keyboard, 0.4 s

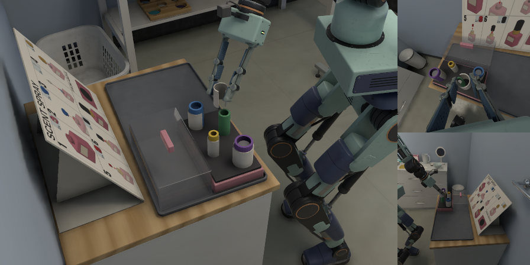R 35 650 817, -35 80 -49, -81 -1 58, 34. Camera 803, -2 69 72, 100 3 0

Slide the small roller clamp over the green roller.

> d6 s15 q1 x3
